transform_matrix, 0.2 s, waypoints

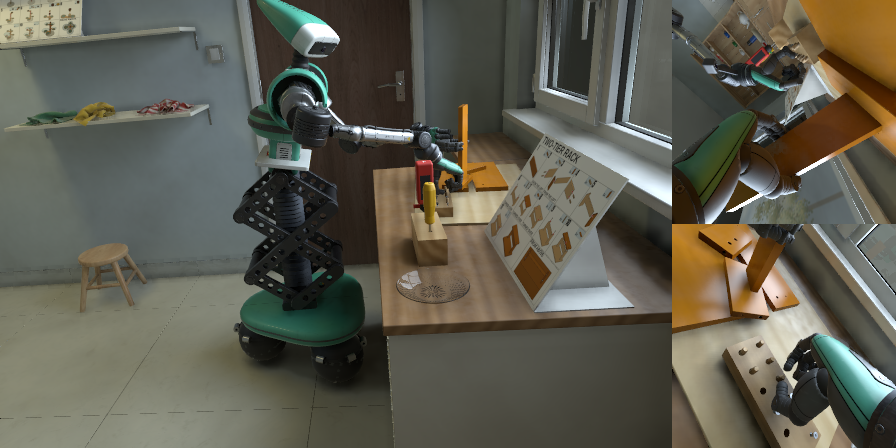R 510 -347 785, 1 0 -100, 94 35 1, 7, tips 17 31 107, 18 63 108, 7 43 74, -10 40 66, -21 40 59. L 602 -166 900, 86 -51 0, 51 86 -1, 54, tips 14 -11 124, 23 -80 125, 6 -80 126, -10 -43 56, -22 -42 51. Base. Camera 184 -1836 1291, -2 93 -36, 100 -1 -9
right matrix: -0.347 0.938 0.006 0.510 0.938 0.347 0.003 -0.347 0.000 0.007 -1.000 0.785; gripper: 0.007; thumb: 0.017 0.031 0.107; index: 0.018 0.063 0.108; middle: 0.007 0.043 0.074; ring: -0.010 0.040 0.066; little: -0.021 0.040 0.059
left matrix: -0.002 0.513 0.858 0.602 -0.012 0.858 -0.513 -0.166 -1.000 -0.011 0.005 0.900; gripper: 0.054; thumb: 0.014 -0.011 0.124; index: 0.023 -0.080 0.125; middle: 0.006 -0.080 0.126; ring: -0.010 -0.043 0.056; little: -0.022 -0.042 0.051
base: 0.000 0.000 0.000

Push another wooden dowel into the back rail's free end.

right matrix: -0.346 0.938 0.006 0.510 0.938 0.346 0.002 -0.348 0.000 0.007 -1.000 0.778; index: 0.017 0.063 0.108; ring: -0.010 0.041 0.066; little: -0.022 0.040 0.059
left matrix: -0.006 0.514 0.858 0.602 -0.006 0.858 -0.514 -0.166 -1.000 -0.009 -0.002 0.895; gripper: 0.039; thumb: 0.019 -0.042 0.118; index: 0.022 -0.064 0.124; middle: 0.005 -0.066 0.122; ring: -0.011 -0.042 0.056
